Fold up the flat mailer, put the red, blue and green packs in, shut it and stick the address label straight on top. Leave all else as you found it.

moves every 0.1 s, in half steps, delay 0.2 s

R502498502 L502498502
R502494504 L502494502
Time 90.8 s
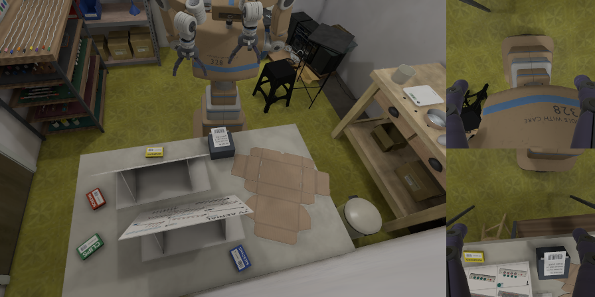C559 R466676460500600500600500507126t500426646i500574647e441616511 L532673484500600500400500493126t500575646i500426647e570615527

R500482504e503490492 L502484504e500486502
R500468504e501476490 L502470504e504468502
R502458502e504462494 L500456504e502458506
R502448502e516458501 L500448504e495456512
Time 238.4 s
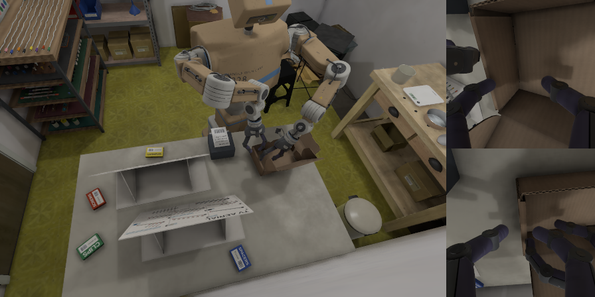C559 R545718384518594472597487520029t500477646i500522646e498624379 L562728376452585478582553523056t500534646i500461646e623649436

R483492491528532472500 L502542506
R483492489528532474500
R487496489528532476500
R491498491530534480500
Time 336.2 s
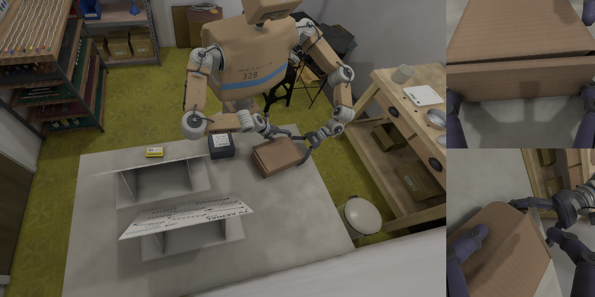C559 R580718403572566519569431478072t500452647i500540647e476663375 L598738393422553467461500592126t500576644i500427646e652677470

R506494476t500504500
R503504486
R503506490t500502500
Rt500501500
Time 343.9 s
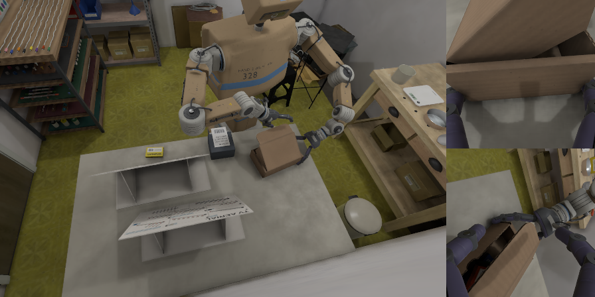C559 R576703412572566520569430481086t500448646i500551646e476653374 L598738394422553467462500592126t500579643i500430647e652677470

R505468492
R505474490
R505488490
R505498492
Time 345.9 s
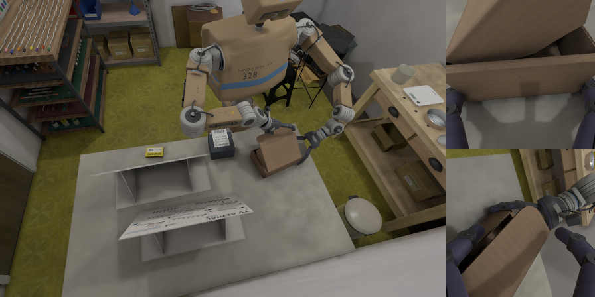C559 R579710404572566520569430481087t500448646i500551646e476657374 L598738394422553467461500592126t500578644i500429647e652677470

hold
R497492508
R493488515500500498500t500502500
R490482523500502500500
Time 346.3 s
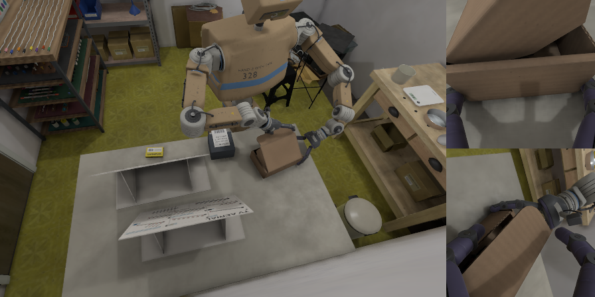C559 R579710404572566520569430481086t500448646i500551646e476657374 L598738394422553467461500592126t500578644i500429647e652677470

R488476527500504500500
R488468523500508500500t500499500
R491464515500510500500
R495460508500508500500
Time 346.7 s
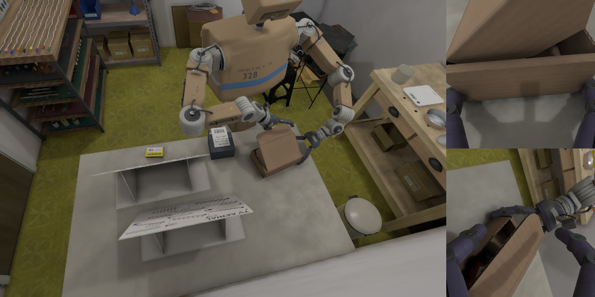C559 R577705409573566517568430478085t500449646i500551646e476654374 L598738394422553467462500592126t500578644i500430647e652677470

R498460502500508500500
R500466498500506500500
R500476498500504500500
R500486498
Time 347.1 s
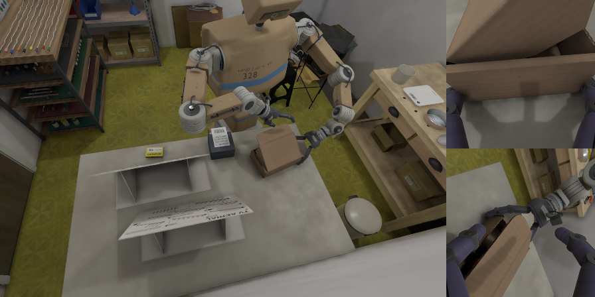C559 R577698409574566513567430474086t500448646i500551646e477650374 L598738394422553467462500592126t500578644i500430647e652677470

hold
hold
hold
R500494500
R502490498
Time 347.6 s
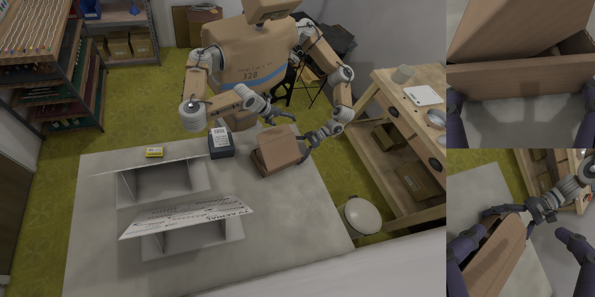C559 R577696409574566512566430473086t500448646i500551646e477647374 L598738394422553467462500592126t500578644i500430647e652677470

R502490494
R502494494
R502498494
R502502494
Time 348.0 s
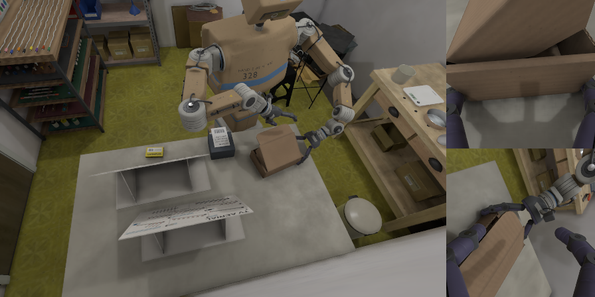C559 R577695407574566512566430473086t500448646i500551646e477647374 L598738394422553467462500592126t500578644i500430647e652677470

R502506496
R500510498
R500514498
R502518496
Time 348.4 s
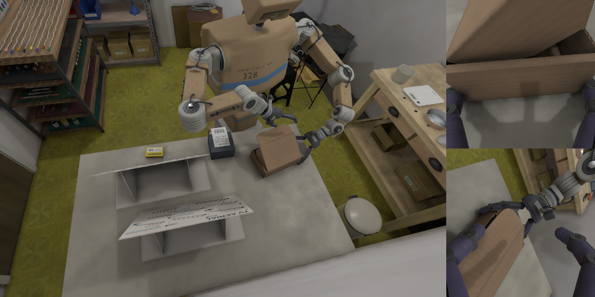C559 R578696406574566512566430473086t500448646i500551646e477647374 L598738394422553467462500592126t500578644i500430647e652677470

R502518496
R502518498
R500514500
R498510500e496506500
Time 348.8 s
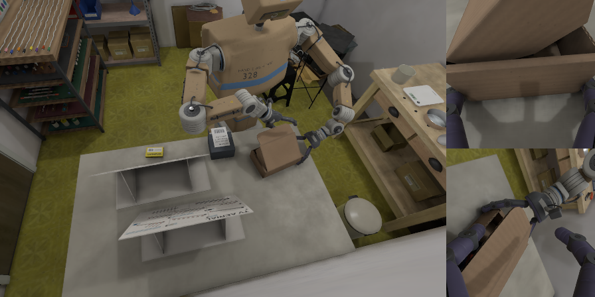C559 R578700405574566512567430473086t500448646i500551646e477651374 L598738394422553468462500592126t500578644i500430647e652677470

R498504500
hold
hold
hold
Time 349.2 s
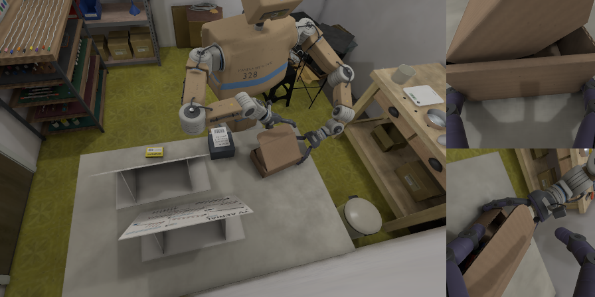C559 R578702405574566512566430473086t500448646i500551646e477652374 L598738394422553468462500592126t500578644i500430647e652677470

R493498511t500505500i500495500
R488498519498498500500
R486498523i500495500
R486498521496498500500t500502500i500495500
R484496523i500495500
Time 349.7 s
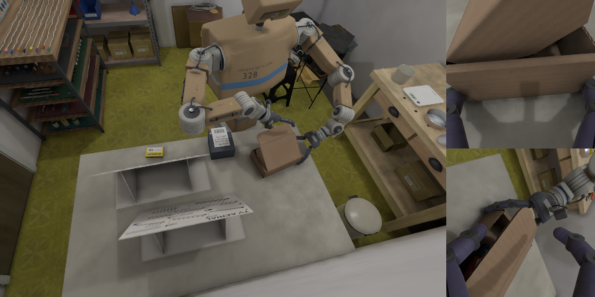C559 R577702407574566512567430474078t500452646i500547646e476652374 L598738394422553468462500592126t500578644i500430647e652677470

R486494521498498500500t500497500i500495500
R489492515498498500500i500495500
R491492509498498500500i500495500
R491492509498498500500i500495500
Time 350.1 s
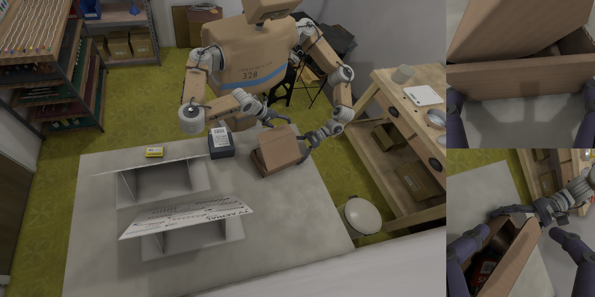C559 R574702411574566512567429476073t500453646i500542646e476652374 L598738394422553468462500592126t500578644i500430647e652677470

R491492509498498500500i500495500
R491492507498498500500i500495500
R491492507498498500500i500495500
R493490508496498500500i500495500
